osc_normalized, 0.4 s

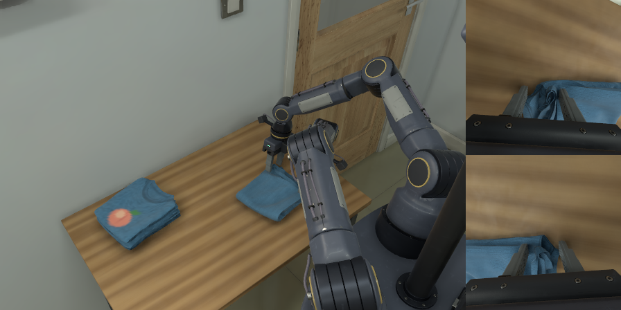R 567 -241 25, 0 19 -98, 0 -98 -19, 50. L 420 -231 26, 4 19 -98, 0 98 19, 52. Base. Camera -76 630 1105, 50 -52 -69, -73 -68 -2

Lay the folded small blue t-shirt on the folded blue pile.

[0.001, -0.002, -0.030, 0.000, 0.000, 0.000, 0.09, -0.001, -0.002, -0.027, 0.000, 0.000, 0.000, 0.06, 0.000, 0.000, 0.000]
